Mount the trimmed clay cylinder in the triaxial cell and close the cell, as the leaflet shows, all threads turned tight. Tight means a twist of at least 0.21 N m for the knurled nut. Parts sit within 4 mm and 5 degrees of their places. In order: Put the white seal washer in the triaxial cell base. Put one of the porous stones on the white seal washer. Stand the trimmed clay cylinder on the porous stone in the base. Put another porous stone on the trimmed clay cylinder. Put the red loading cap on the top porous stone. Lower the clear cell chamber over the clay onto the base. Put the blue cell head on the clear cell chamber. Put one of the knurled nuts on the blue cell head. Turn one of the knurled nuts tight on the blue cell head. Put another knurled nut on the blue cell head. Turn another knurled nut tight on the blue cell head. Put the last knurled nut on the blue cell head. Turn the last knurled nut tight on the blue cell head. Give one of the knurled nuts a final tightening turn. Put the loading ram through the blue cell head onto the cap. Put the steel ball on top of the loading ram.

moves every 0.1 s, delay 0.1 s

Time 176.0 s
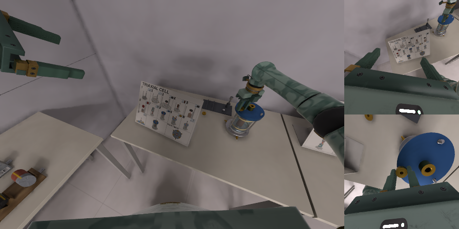C547 R598610368500600500597500525029e610555297 L443524321541557571562540433110e370537255

R500503500500550500500
R500503500500557500500
R500503500501558500500
R500503500501559499500
R500503500500559499500e501493500
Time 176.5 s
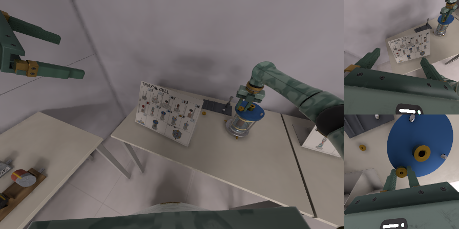C547 R598610368500600500585500447028e611553297 L443524321541557571562540433110e370537255

R500503500500559500500
R500503500500559500500
R500502500500558500500
R500502500500559500500
R500502500500559499500
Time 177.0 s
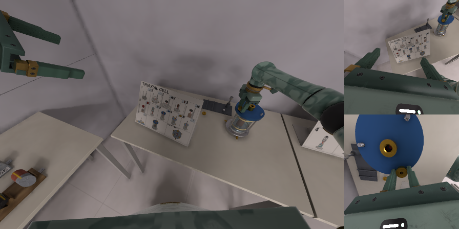C547 R598610368500600500489500401028e612550297 L443524321541557571562540433110e370537255

R500502500501559499500
R500502500501559499500
R500502500500559500500e500493501
R500502500500559500500
R500502500501558499500
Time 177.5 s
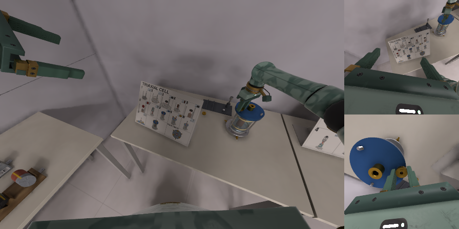C547 R598610368500600500410500457028e612547297 L443524321541557571562540433110e370537255

R500502500501558499500
R500502500500559500500
R500502500500559500500
R500502500500559500500
R500502500501559500500e501492500
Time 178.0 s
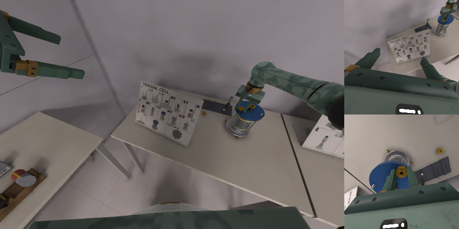C547 R598610368500600500422500562028e612545298 L443524321541557571562540433110e370537255

R500502500501559499500
R500502500500559499500
R500502500500556500500
R500502500500541500500
R500502500500524500510
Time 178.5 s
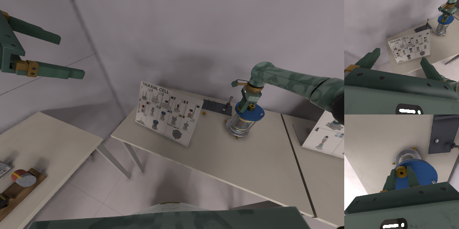C547 R598611368500600500532500595028e611542298 L443524321541557571562540433110e370537255

R500502500500511500507
R500501500500500500500
R500499499500476500500
R500499499500453500500
R501499499500444500500
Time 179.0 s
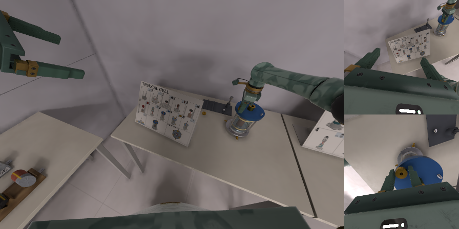C547 R597611368500600500537500593035e611542298 L443524321541557571562540433110e370537254

R501500500500443501500e501503499
R500500500500443501500
R500499500500443500500
R500499499500443500500
R500500499499443500500
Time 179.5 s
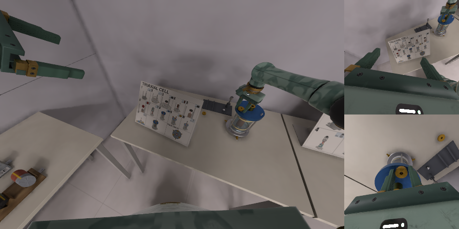C547 R598611368500600500444499583035e612544297 L443524321541557571562540433110e370537255

R500500500499443500500
R499500500500443500500
R500500500500443500500e500502499
R501499499499443500500
R500499500499443500500
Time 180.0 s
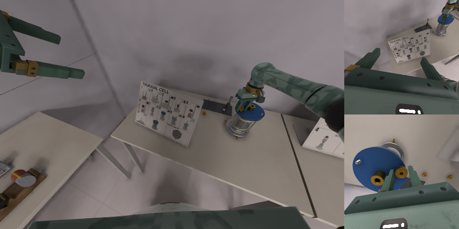C547 R598611368500600500401500487035e612547297 L443524321541557571562540433110e370537254

R500500500500443501500
R500500500500442501500
R500500499500442500500
R500500499500443500500
R500499500500443500500
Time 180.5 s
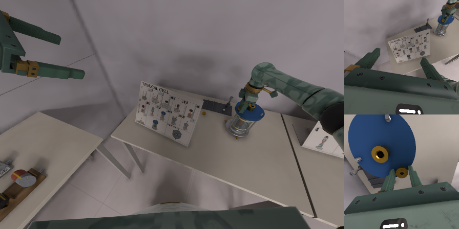C547 R598611368500600500478500402035e611551297 L443524321541557571562540433110e370537254

R499500500500443500500e500502500
R500500500500443500500
R500499500500443500500
R500499499499446500500
R500500499499460500500
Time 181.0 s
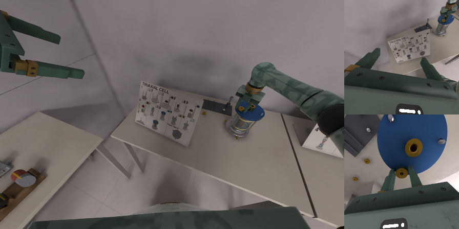C547 R598611368500600500577500437035e611552296 L443524321541557571562540433110e370537255

R500500500500477501464
R500499500500490500500
hold
hold
hold
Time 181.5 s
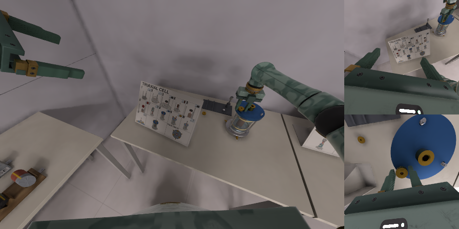C547 R598611368500600500596500474035e610553297 L443524321541557571562540433110e370537255

hold
hold
hold
R500500500500504500500
R500500500501525500500
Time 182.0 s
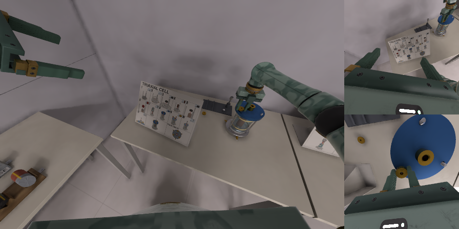C547 R598611368500600500596500473029e610553297 L443524321541557571562540433110e370537255

R500500500501546500500
R500500500501555500500e502493500
R500500500501557500500
R500500500500558500500
R500500500500558500500
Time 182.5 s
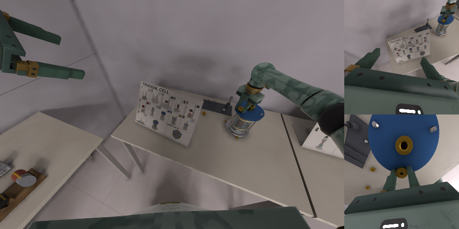C547 R598611368500600500537500407029e611552297 L443524321541557571562540433110e370537255

R500500500501557500500
R500500500500557499500
R500500500500557499500
R500500500501557500500e502493501
R500500500501557500500
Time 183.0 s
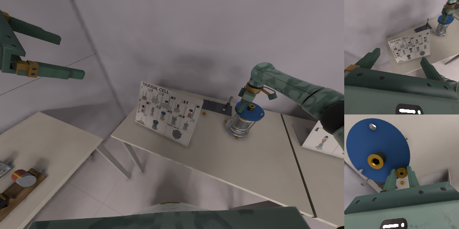C547 R598611368500600500433500425028e611550297 L443524321541557571562540433110e370537255

R500500500501557499500
R500500500500558499500
R500499500500558500500
R500499500501557499500
R500499500501557499500
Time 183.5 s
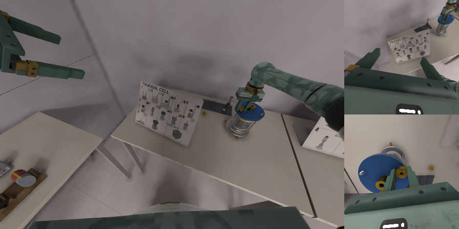C547 R598611368500600499404500526028e611547298 L443524321541557571562540433110e370537255

R500499500501557499500e500492502
R500499500500557500500
R500499500500557500500
R500499500501557499500
R500499500501557499500
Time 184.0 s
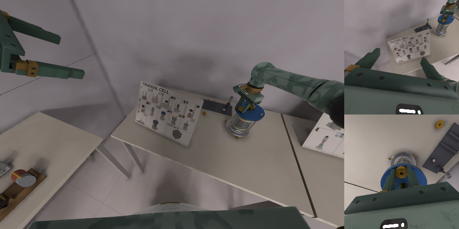C547 R598611368499600500469500595028e611544298 L443524321541557571562540433110e370537255

R500499500500555499500
R500499500500540500500
R500499500501523500510e501494500
R500499500501510500508
R500499500500503500500
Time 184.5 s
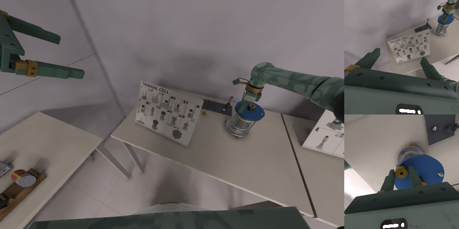C547 R598611368500600500550500587036e611541298 L443524321541557571562540433110e370537255

hold
hold
hold
R500500499500475500500
R500500499500450500500
R500500499499443500500
